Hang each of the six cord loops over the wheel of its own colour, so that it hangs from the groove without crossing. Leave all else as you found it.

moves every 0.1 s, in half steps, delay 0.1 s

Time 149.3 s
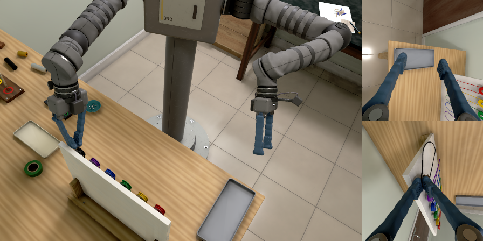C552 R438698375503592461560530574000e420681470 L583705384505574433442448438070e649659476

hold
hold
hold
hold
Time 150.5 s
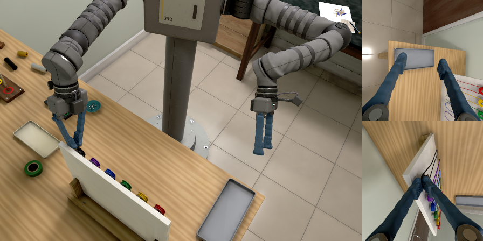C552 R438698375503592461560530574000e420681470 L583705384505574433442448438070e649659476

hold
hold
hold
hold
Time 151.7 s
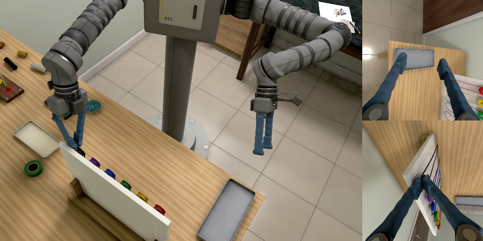C552 R438698375503592461560530574000e420681470 L583705384505574433442448438070e649659476

hold
hold
hold
hold
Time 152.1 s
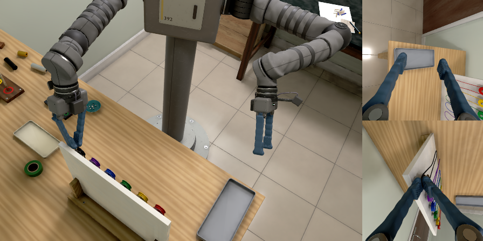C552 R438698375503592461560530574000e420681470 L583705384505574433442448438070e649659476

hold
hold
hold
hold
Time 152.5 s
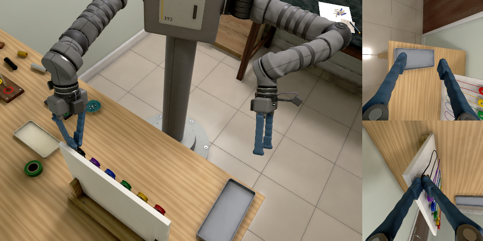C552 R438698375503592461560530574000e420681470 L583705384505574433442448438070e649659476

R500500500500500500510
R500500500500500500508
hold
hold
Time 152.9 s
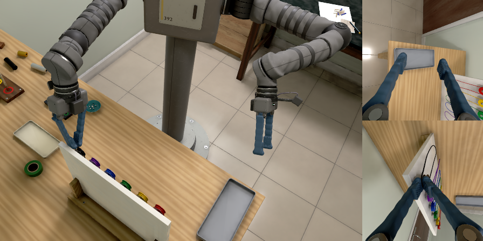C552 R438698376503592461560529574008e420682470 L583705384505574433442448438070e649659476

hold
hold
hold
hold
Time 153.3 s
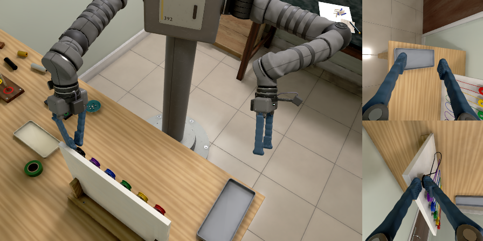C552 R438698376503592461560530574006e420682470 L583705384505574433442448438070e649659476

hold
hold
hold
hold
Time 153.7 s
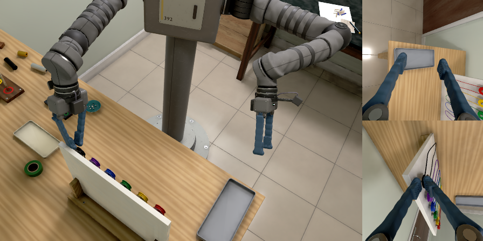C552 R438698376503592461560530574006e420682470 L583705384505574433442448438070e649659476

hold
hold
hold
hold
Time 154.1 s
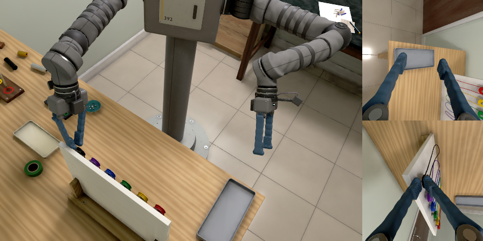C552 R438698376503592461560530574006e420682470 L583705384505574433442448438070e649659476

hold
hold
hold
hold
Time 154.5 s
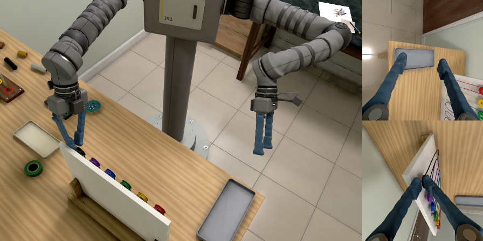C552 R438698376503592461560530574006e420682470 L583705384505574433442448438070e649659476

hold
hold
hold
hold
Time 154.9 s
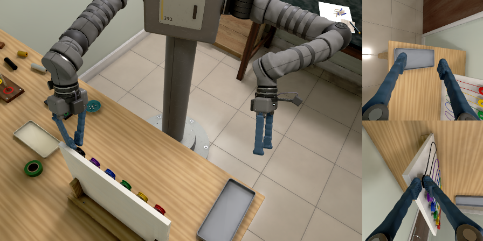C552 R438698376503592461560530574006e420682470 L583705384505574433442448438070e649659476

hold
hold
hold
hold
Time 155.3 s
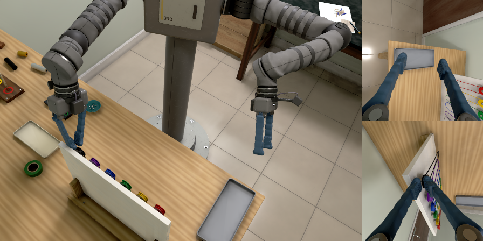C552 R438698376503592461560530574006e420682470 L583705384505574433442448438070e649659476

hold
hold
hold
hold
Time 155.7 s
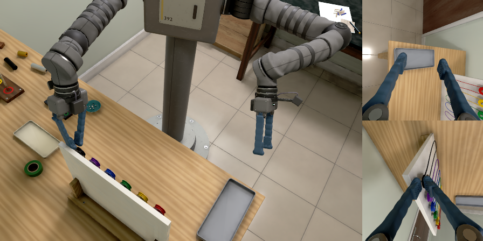C552 R438698376503592461560530574006e420682470 L583705384505574433442448438070e649659476

hold
hold
hold
hold
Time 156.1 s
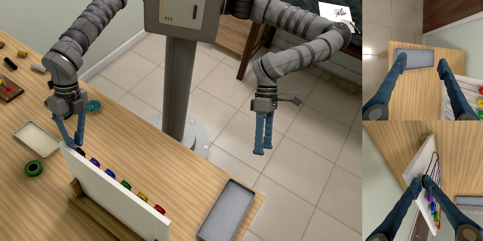C552 R438698376503592461560530574006e420682470 L583705384505574433442448438070e649659476

hold
hold
hold
hold
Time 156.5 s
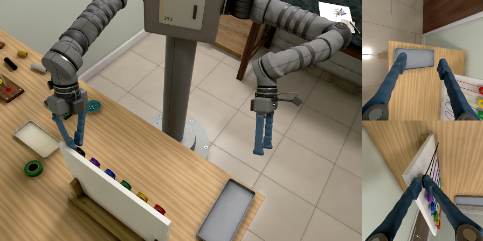C552 R438698376503592461560530574006e420682470 L583705384505574433442448438070e649659476

hold
hold
hold
hold
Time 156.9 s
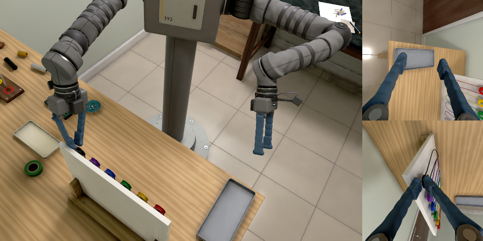C552 R438698376503592461560530574006e420682470 L583705384505574433442448438070e649659476

hold
hold
hold
hold
